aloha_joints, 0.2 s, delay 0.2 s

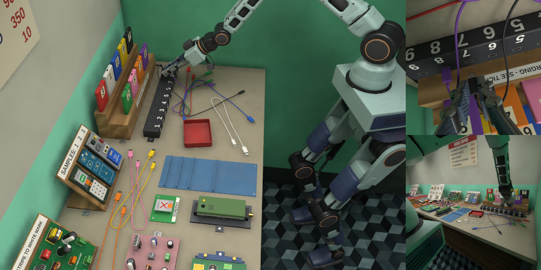R joints 45 56 15 93 -24 -16 1, 676 -359 95, 73 -22 -64, 29 96 0, 15. Torso joints 397. Base. Camera 774 960 1044, -13 -69 -71, -98 18 0
[0.782, 0.977, 0.262, 1.618, -0.415, -0.278, 0.018, 0.11, 0.397, 0.000, 0.000, 0.000]

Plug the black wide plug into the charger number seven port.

[0.776, 0.994, 0.255, 1.613, -0.404, -0.288, 0.008, 0.00, 0.397, 0.000, 0.000, 0.000]
